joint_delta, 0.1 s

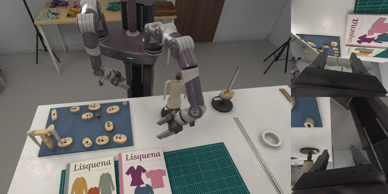R joints -28 44 34 110 -96 -41 -13, 198 44 122, -46 49 -74, -73 -69 0, 71. L joints 41 66 5 69 -138 -66 40, 493 378 180, 21 -63 -75, 95 31 0, 69. Torso joints 874. Base. Camera 1004 489 975, -64 -24 -73, -36 93 1

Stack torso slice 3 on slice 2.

R495499500500504501501500 L503502500498500498498500 B504488484
